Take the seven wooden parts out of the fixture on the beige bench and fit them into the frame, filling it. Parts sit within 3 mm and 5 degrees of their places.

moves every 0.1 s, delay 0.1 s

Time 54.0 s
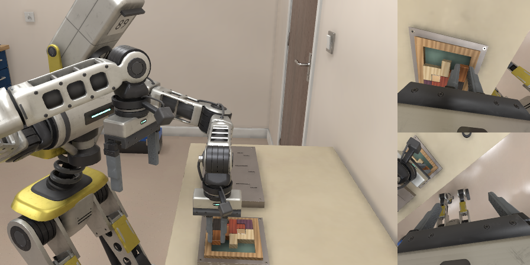C522 R470589415500600500454500411110e409552380 L511648441500600500400500508019e513596513

L500504500
L500503500
hold
L500501500
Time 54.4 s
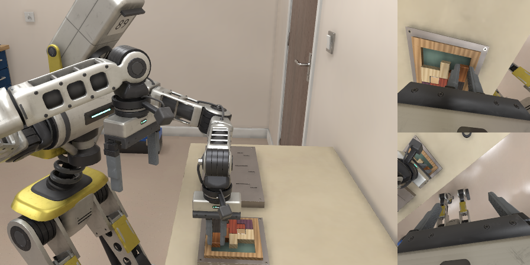C522 R470589415500600500454500411110e409552380 L511650441500600500400500508019e513597513

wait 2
L500501500500499500510
L500501500500499500506
hold
L500500500
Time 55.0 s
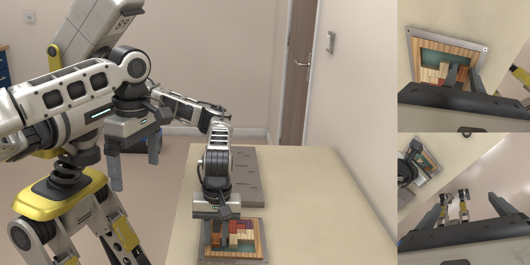C522 R470589415500600500454500411110e409552380 L511650441500600500400500507025e513597513

L500497500
L500491500
L500484505500500500530
L501479513
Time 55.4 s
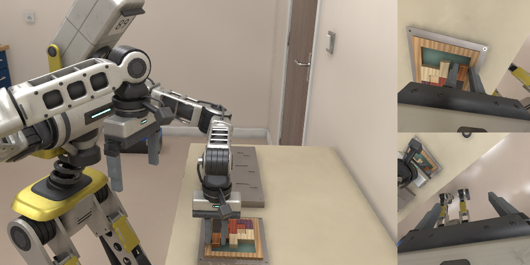C522 R470589415500600500454500411110e409552380 L511648441500600500400500507025e513596513

L502480525
L503485539
L503491549
L503496553
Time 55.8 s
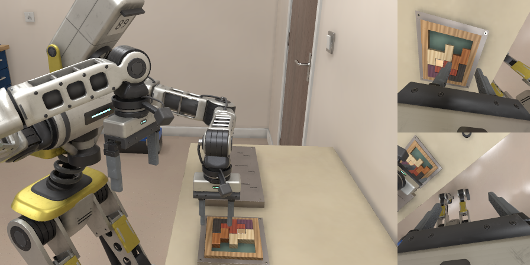C522 R470589415500600500454500411110e409552380 L512640451500600500400501507055e518593523

L503500554
L503501555
L503501555
L504501555
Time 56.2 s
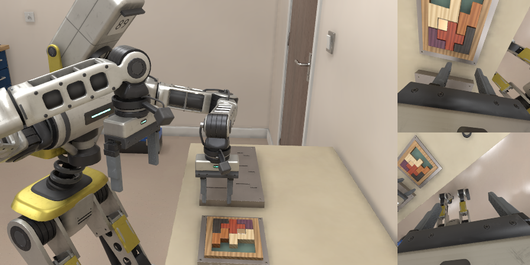C522 R470589415500600500454500411110e409552380 L513639474501600499400501507055e521594546

L504501555501501500500
L503500555
L503500555
L503501555
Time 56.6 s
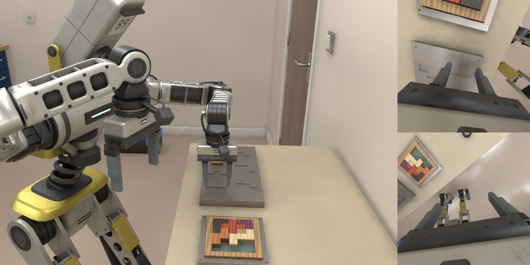C522 R470589415500600500454500411110e409552380 L514639498501600499400501508055e517593570

L504500554
L504500554
L503501554
L503501551
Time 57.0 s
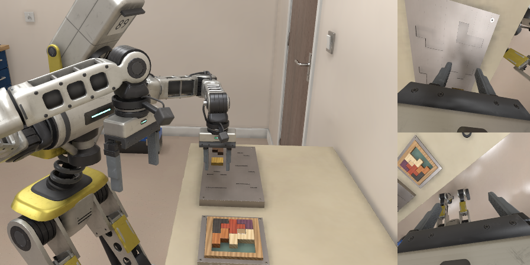C522 R470589415500600500454500411110e409552380 L516639522501600500400501508055e505589593

L503501545
L503502537
L502504526
L501505516
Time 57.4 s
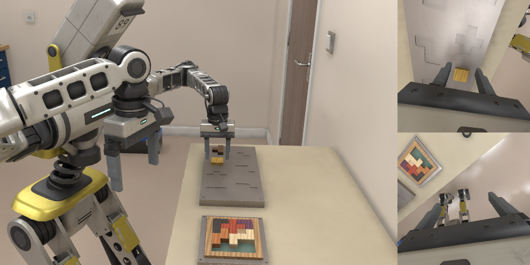C522 R470589415500600500454500411110e409552380 L517640541501600500400501508055e489583608

L501505508
L500505503
L500503500
hold
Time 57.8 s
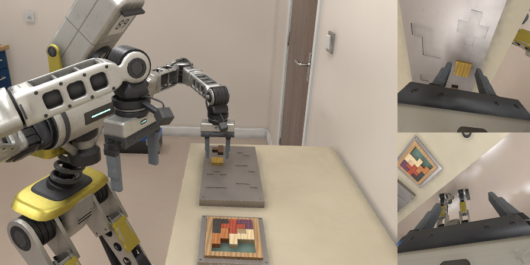C522 R470589415500600500454500411110e409552380 L517642546500600500400500508055e485581610

hold
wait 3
L500503500
L500506500
L500507500
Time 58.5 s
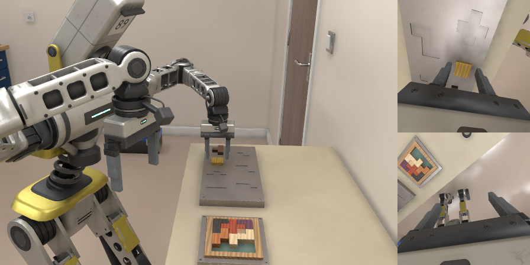C522 R470589415500600500454500411110e409552380 L517643545501600500400501508055e485581610

L500508500
L500508500
L500506500
L501503500
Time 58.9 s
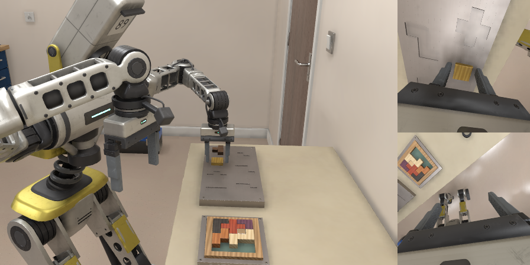C522 R470589415500600500454500411110e409552380 L517646545500600500400500508055e485582610

L501502500
L500501500
hold
L500500500500500500477
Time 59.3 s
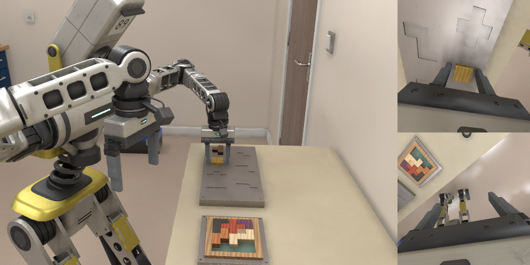C522 R470589415500600500454500411110e409552380 L517647545500600500400500508055e486582610

hold
L500500500
hold
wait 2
L500494500
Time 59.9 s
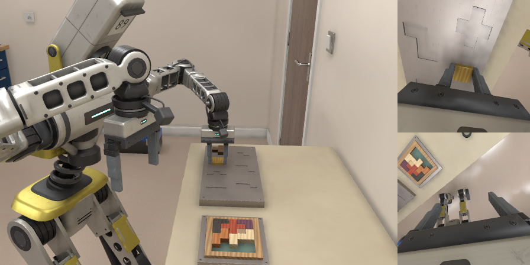C522 R470589415500600500454500411110e409552380 L517647545500600500400500508040e486582610

L500488499
L501483492
L502481482
L503484468
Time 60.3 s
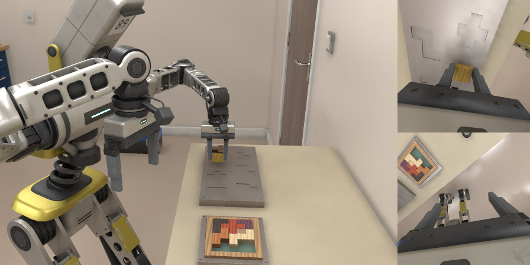C522 R470589415500600500454500411110e409552380 L517641543501600500400501508040e486582609

L504490457e538512470
L505496451e541511462
L506499448
L505500447
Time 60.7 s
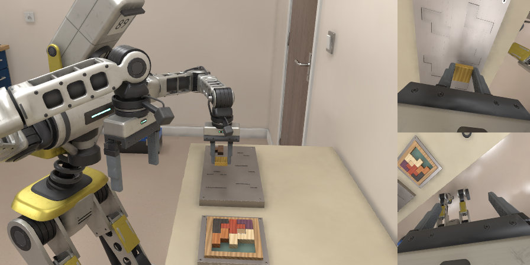C522 R470589415500600500454500411110e409552380 L520638525500600500400500508040e501587597

L505500447
L506500447
L505500447
L505500448
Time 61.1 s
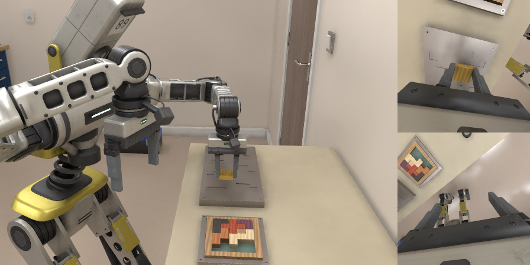C522 R470589415500600500454500411110e409552380 L522638502500600501400500508040e515591575

L506500448
L506500447
L505500447
L505500447
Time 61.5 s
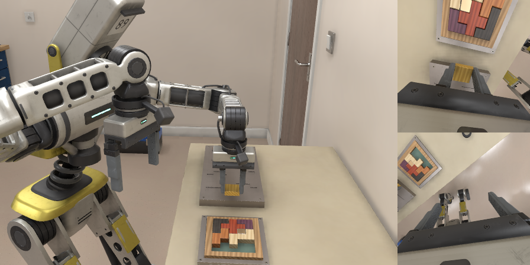C522 R470589415500600500454500411110e409552380 L524638479500600501400500508040e521593553

L506500448
L506500448
L506500448
L506501449
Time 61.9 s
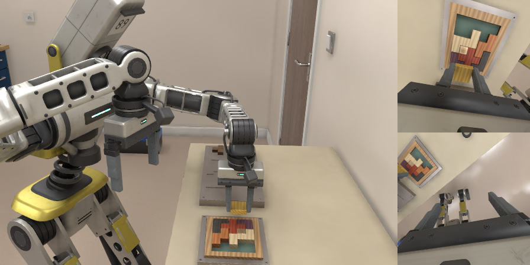C522 R470589415500600500454500411110e409552380 L527638456500600501400500508040e520592530

L505503453
L505505462
L504507471
L503509483
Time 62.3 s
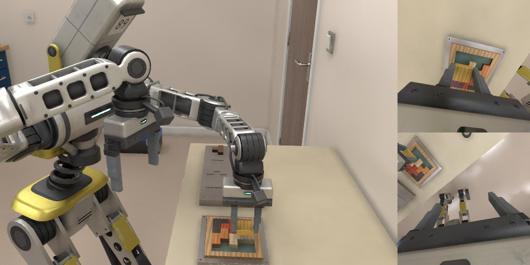C522 R470589415500600500454500411110e409552380 L529639438500600501400500508040e512589509

L502509492
L502508498
L501506500
L500504500
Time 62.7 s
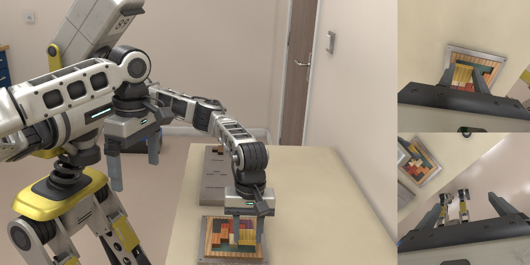C522 R470589415500600500454500411110e409552380 L529643434501600500400501508040e508590503

L500503500
hold
hold
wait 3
L500502500
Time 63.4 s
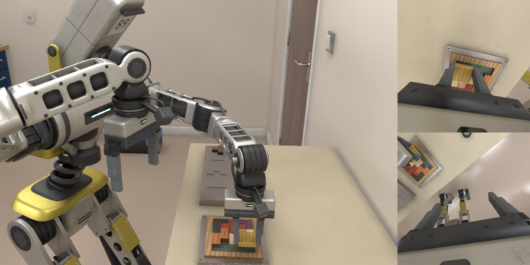C522 R470589415500600500454500411110e409552380 L529644434501600500400501508040e508590503

L501504500
L501505500
L500504500
L500504500
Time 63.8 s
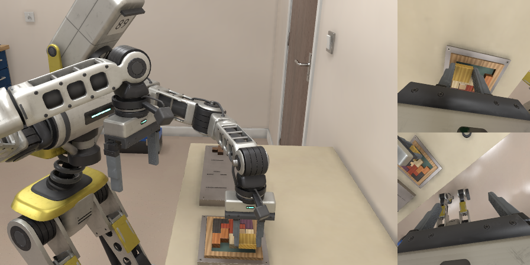C522 R470589415500600500454500411110e409552380 L529645434501600500400501508040e508591503

L500503500
L499503501
hold
L500503501
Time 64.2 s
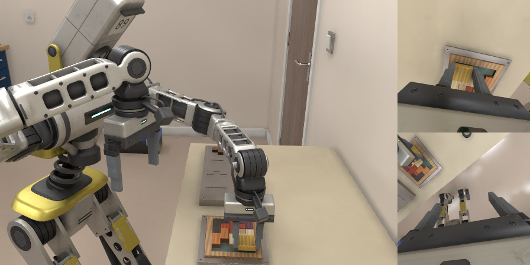C522 R470589415500600500454500411110e409552380 L529647435501600500400501508040e508592503

L500504500
L501505500
L501505499
L500504499
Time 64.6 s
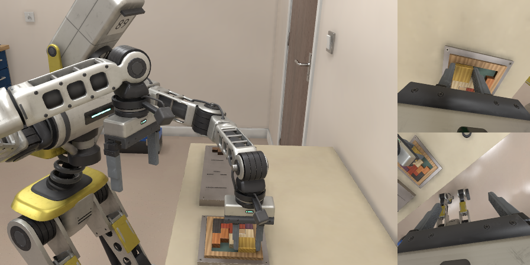C522 R470589415500600500454500411110e409552380 L529649435501600500400501508040e508593504

L500503500
L500502500
hold
hold
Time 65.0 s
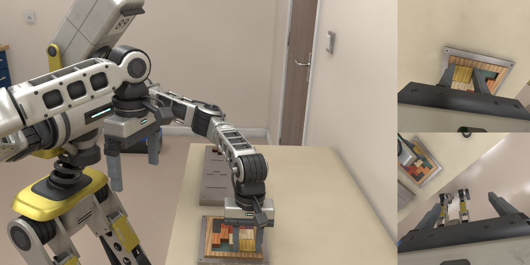C522 R470589415500600500454500411110e409552380 L529650434501600500400501508040e508593503

L500500500500500500510
L500500500500500500506
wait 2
L500499500
L500494500
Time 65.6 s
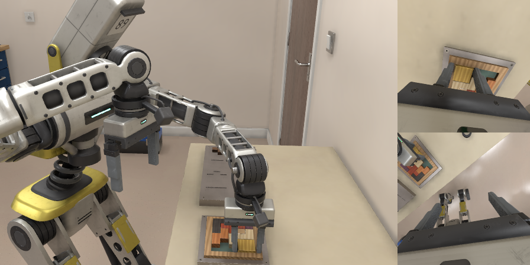C522 R470589415500600500454500411110e409552380 L529650434501600500400501508046e508593503

L500488502500500500509
L500482509
L499479518
L498482532
